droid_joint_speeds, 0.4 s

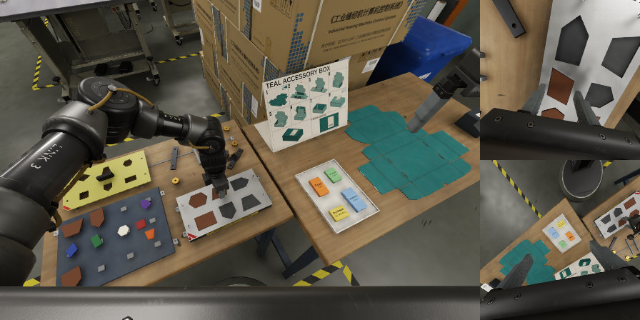R joints -14 141 27 128 -58 39 158, 384 -363 484, 0 0 -100, 0 100 0, 110. L joints 80 4 -124 81 -55 -4 -77, 495 78 41, 0 0 -100, -91 -42 0, 54. Torso joints 865. Base. Head 0 54. Camera 123 -1 743, 58 0 -81, 0 -100 0

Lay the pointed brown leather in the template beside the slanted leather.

[0.00, 0.00, 0.00, 0.00, 0.00, 0.00, -0.01, 0.00, 0.06, 0.61, 0.12, 0.60, -0.12, -0.26, 0.72, 0.51, 0.000, 0.000, 0.000, 0.000, 0.00, 0.00]
